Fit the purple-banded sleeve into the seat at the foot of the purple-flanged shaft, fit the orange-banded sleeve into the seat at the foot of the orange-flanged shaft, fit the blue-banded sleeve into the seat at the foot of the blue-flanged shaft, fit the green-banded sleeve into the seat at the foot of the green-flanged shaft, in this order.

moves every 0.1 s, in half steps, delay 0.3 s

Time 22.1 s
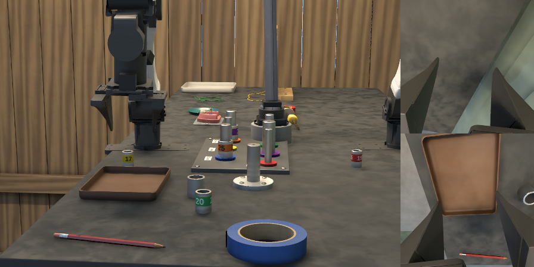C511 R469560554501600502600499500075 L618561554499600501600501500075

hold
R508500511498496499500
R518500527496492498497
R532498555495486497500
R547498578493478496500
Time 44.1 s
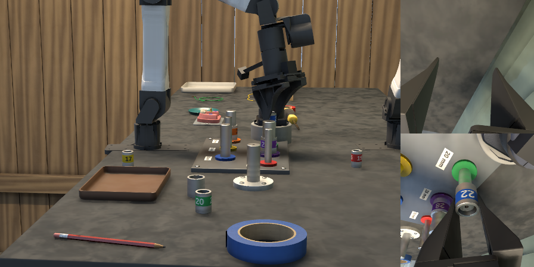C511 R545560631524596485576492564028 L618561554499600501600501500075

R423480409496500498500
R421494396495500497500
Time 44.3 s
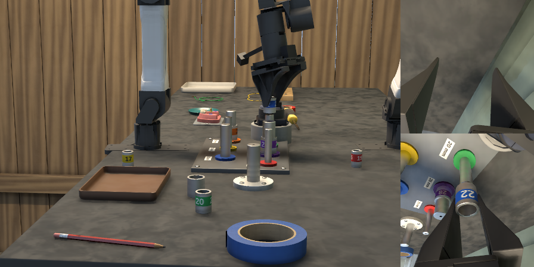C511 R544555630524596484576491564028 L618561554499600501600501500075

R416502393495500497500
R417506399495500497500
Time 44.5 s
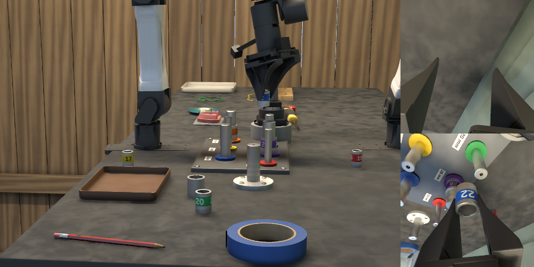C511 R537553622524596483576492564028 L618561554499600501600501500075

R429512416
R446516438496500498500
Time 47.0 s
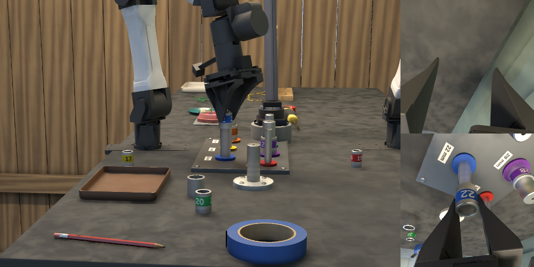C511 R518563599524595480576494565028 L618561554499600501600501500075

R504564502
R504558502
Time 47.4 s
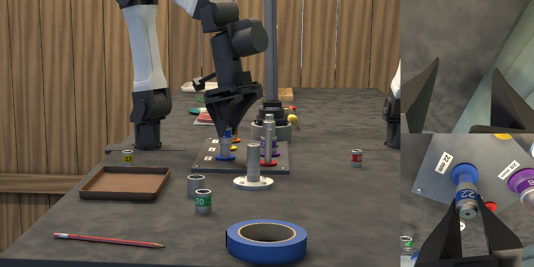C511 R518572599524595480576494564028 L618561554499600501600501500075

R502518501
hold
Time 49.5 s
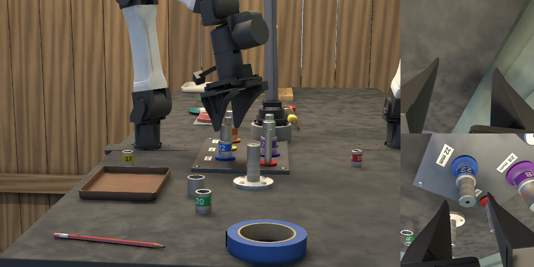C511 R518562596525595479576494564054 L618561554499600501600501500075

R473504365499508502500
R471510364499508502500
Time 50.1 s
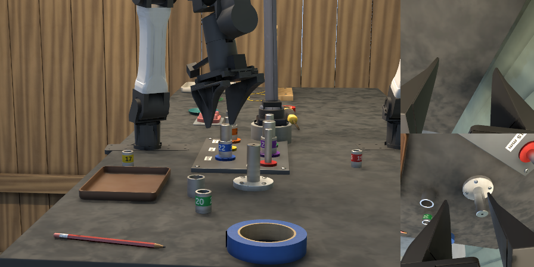C511 R511560563522594476581496559054 L618561554499600501600501500075

R469536376504508502500
R471538377504508502500
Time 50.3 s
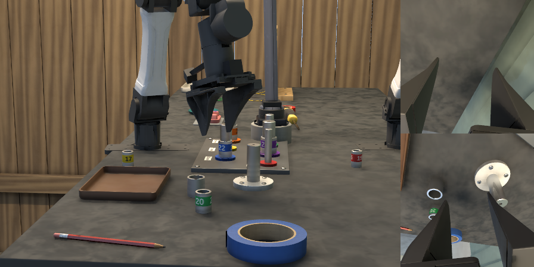C511 R508562549521594474583497556054 L618561554499600501600501500075

R472540380502508501500
R476538391502508501500
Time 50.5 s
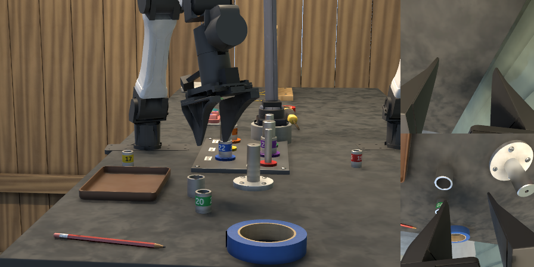C511 R507564541520594474583497555054 L618561554499600501600501500075

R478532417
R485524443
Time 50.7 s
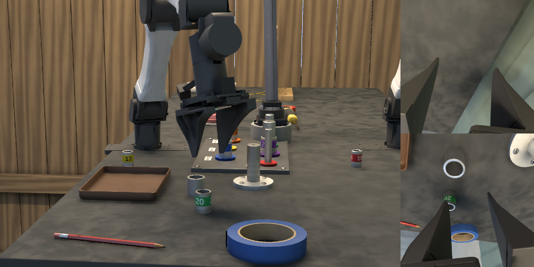C511 R504568527519594473585498553054 L618561554499600501600501500075

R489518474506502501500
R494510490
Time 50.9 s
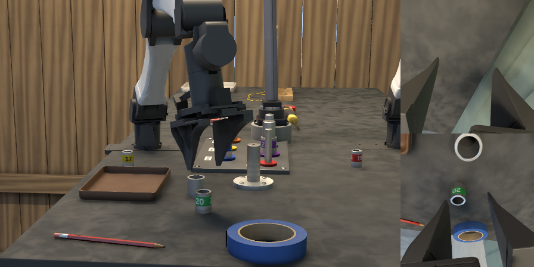C511 R503569521519594472586498551054 L618561554499600501600501500075

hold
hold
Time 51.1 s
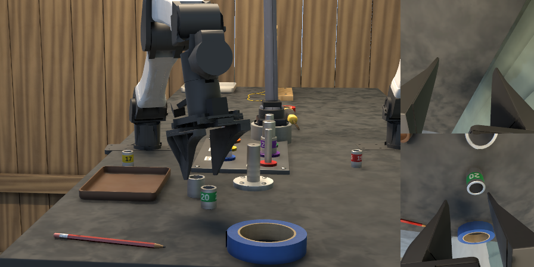C511 R502571517518594473586498551054 L618561554499600501600501500075

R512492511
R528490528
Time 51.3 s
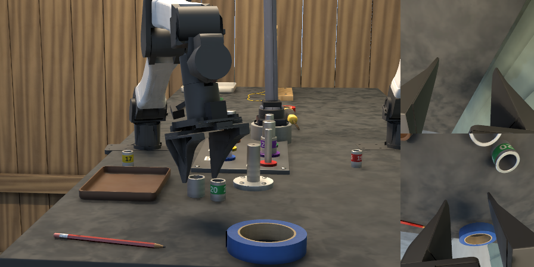C511 R502572518518595474586497550054 L618561554499600501600501500075

R539492552
R547500565498500499500
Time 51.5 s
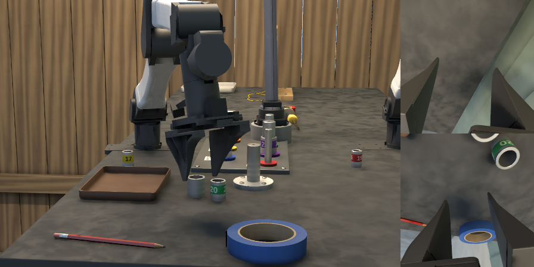C511 R503571518518595474586497551054 L618561554499600501600501500075

R540522557
R526544536
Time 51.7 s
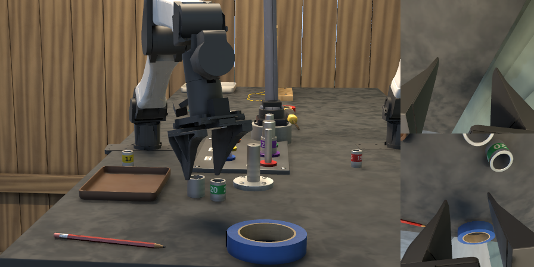C511 R505571522518595475586497550054 L618561554499600501600501500075

R513558518
R506556510502500501500
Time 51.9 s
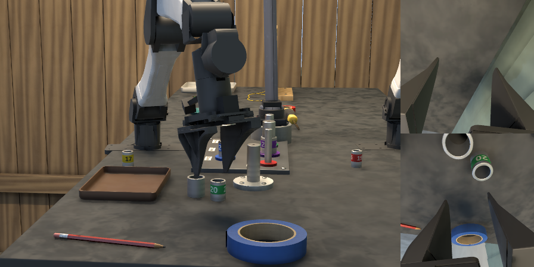C511 R509572527518595475586497551054 L618561554499600501600501500075

R499536506
hold
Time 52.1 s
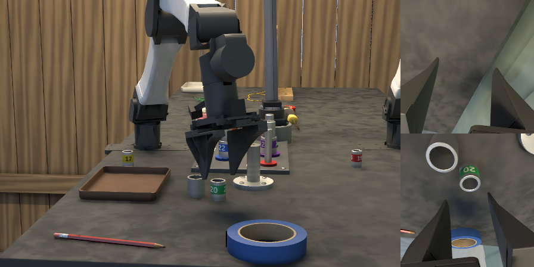C511 R511577529519595474586497551054 L618561554499600501600501500075

hold
hold
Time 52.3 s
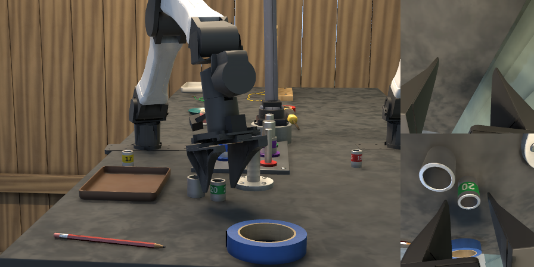C511 R511581529518595475586497551054 L618561554499600501600501500075

R500500509
R501496516497500501460
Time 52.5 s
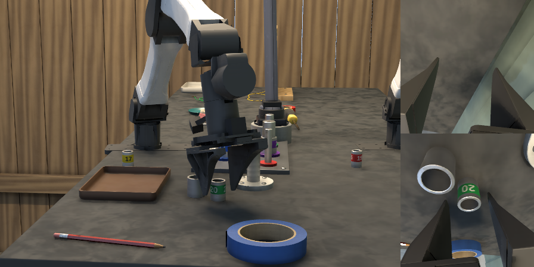C511 R511581529519595474586497551054 L618561554499600501600501500075

R502496514497500501460
R501494507497500501461
hold
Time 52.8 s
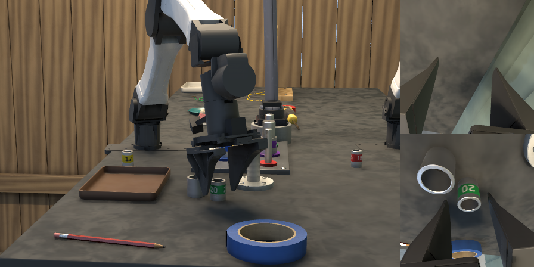C511 R511581531518595475586497551039 L618561554499600501600501500075

R503488499
R505464498496500498500
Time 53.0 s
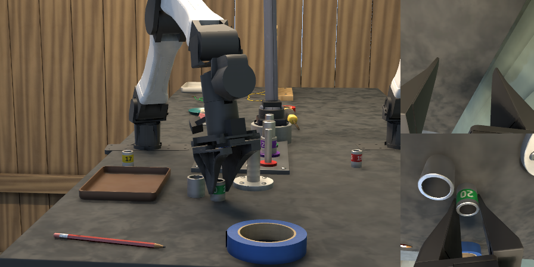C511 R511582532518595475586497551026 L618561554499600501600501500075

R506436501495500497500
R512406515
R521390538495498497500
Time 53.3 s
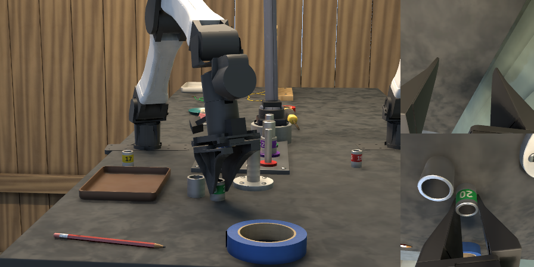C511 R511581532518595475586497551026 L618561554499600501600501500075

R526390567498496499500
R530400590500496500500
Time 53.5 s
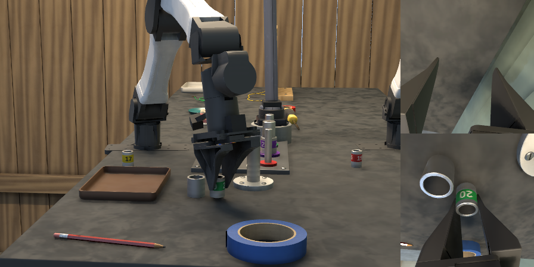C511 R511575533518595474586497551026 L618561554499600501600501500075

R533418605500496500500
R538440619501494498500
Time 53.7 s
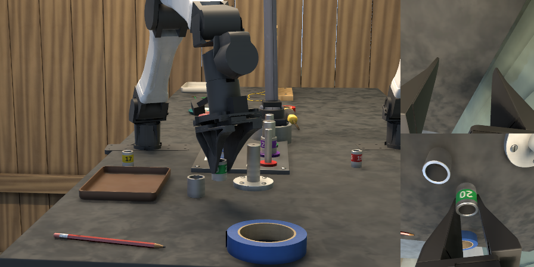C511 R514566538519595474586497552026 L618561554499600501600501500075

R541462625501494498500
R545480627499494497500
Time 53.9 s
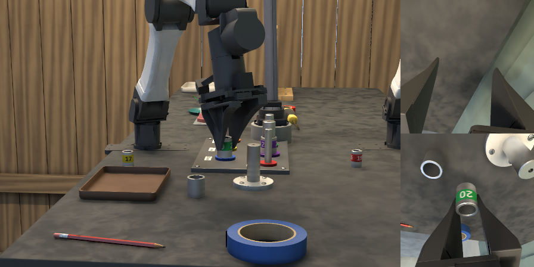C511 R516560544519595474585497553026 L618561554499600501600501500075

R544490629499494497500
R544494633499494497500
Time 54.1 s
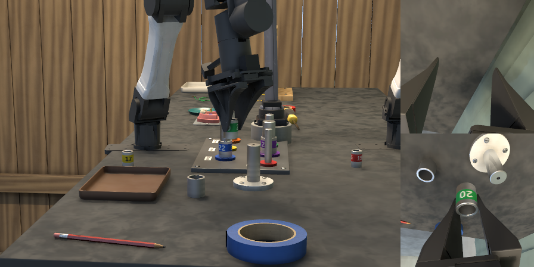C511 R521555557520595476584496555026 L618561554499600501600501500075

R543494635501494498500
R543496635501492498500
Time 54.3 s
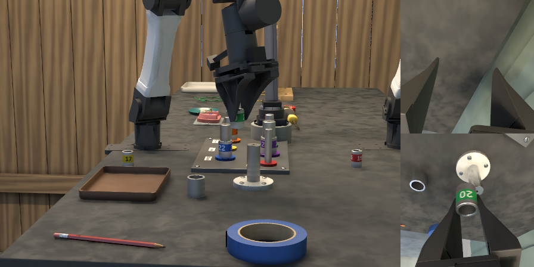C511 R524554565521595476583496556026 L618561554499600501600501500075

R541496634501492498500
R542496637501492498500
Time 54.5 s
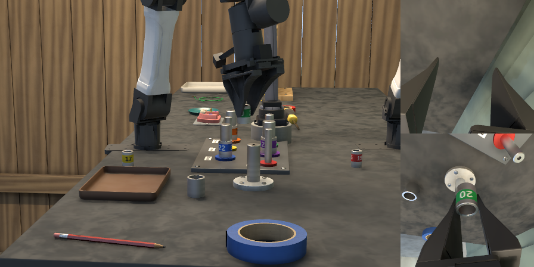C511 R528554576522595477582495557026 L618561554499600501600501500075

R542496637501494498500
R543496635503494499500
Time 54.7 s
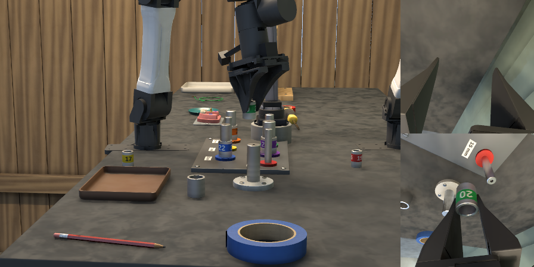C511 R531554588522595479581494559026 L618561554499600501600501500075

R542496632503494499500
R542498628503494499500
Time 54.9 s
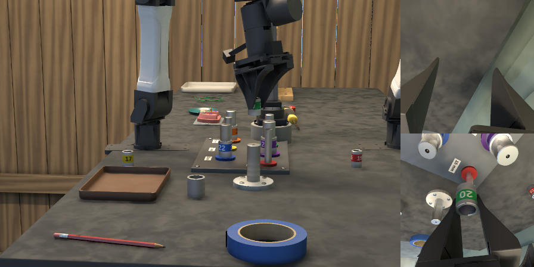C511 R536554603523595480579493561026 L618561554499600501600501500075

R530508608502494501500
R518518583
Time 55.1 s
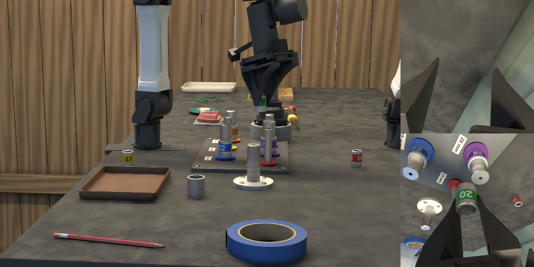C511 R540554611523595481578493562026 L618561554499600501600501500075

R508522554
R505518530
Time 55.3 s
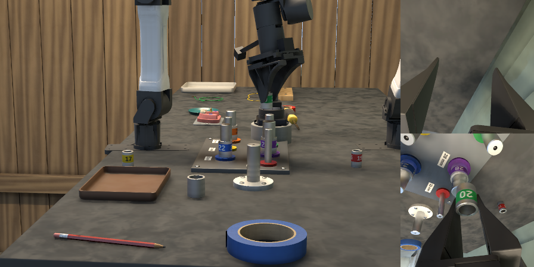C511 R544554622524595483577492563026 L618561554499600501600501500075

R504510513
hold
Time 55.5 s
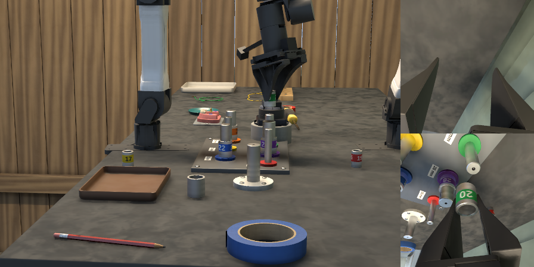C511 R545555628524596483576492564026 L618561554499600501600501500075

R502502501
hold
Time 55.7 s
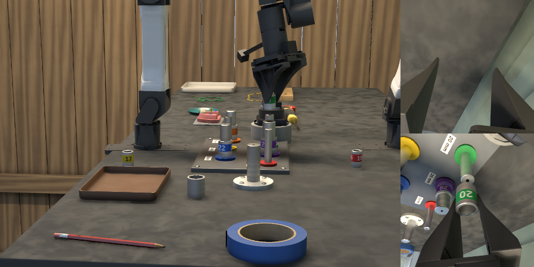C511 R545557631523596483576493564026 L618561554499600501600501500075

hold
R501506503500500500500
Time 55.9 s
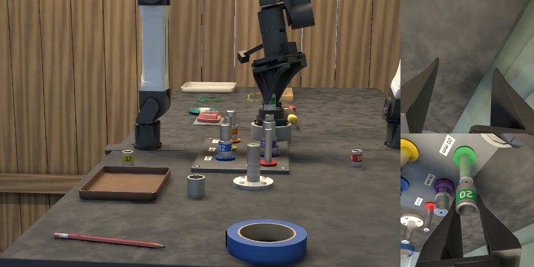C511 R545557631523596484576492564026 L618561554499600501600501500075

R502510505502500501500
R502512505
R503510504
R501510503
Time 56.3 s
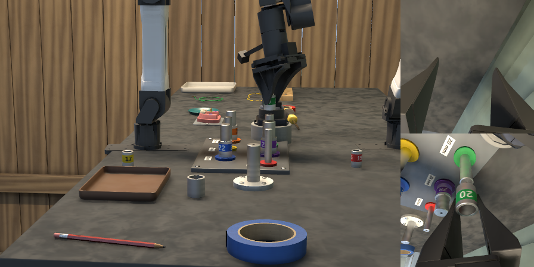C511 R545558631523596484576493564026 L618561554499600501600501500075

R502512501
R501516503502500501500
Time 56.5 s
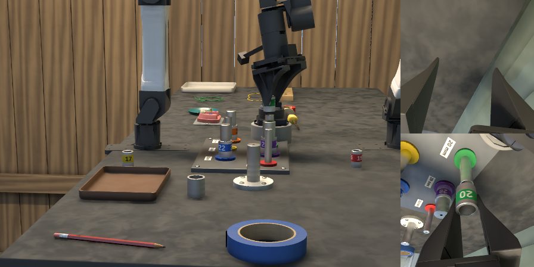C511 R545558632523596484576493564026 L618561554499600501600501500075

R503518504
R503514504
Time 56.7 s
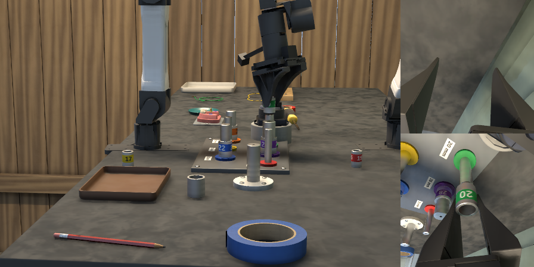C511 R545559632523596484576493564026 L618561554499600501600501500075

hold
hold
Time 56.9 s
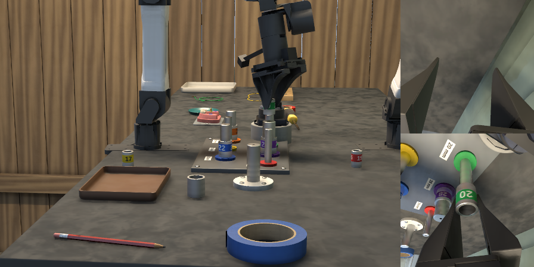C511 R545560632523596485576492564026 L618561554499600501600501500075

hold
R501520503
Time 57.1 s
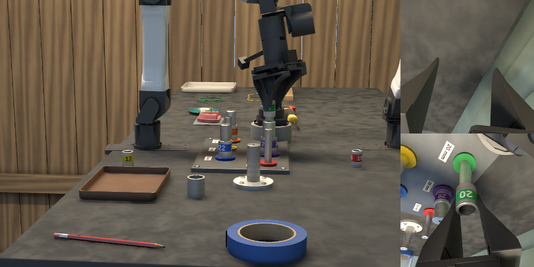C511 R545561632522596485576493564026 L618561554499600501600501500075

R501536503
R501552503
R503558504
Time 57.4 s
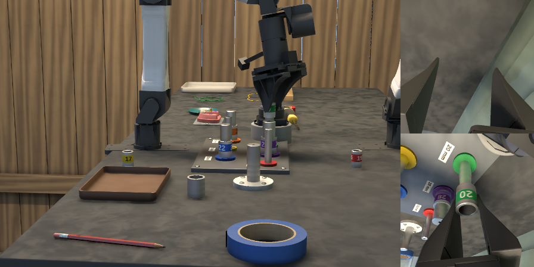C511 R545562632522596485576493564026 L618561554499600501600501500075

R501562503
R501562503
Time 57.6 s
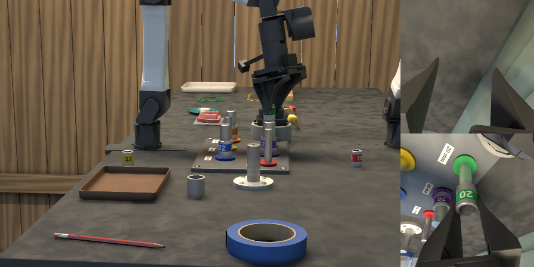C511 R545565632522596485576493564026 L618561554499600501600501500075

R501554503
R501544503
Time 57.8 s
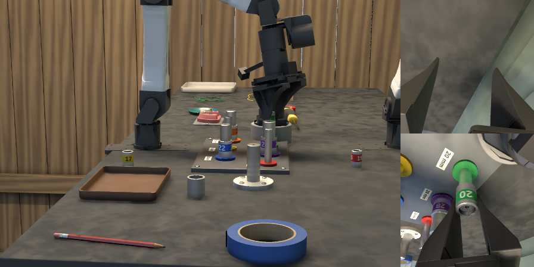C511 R545570632522596485576493564026 L618561554499600501600501500075

R501528503
hold
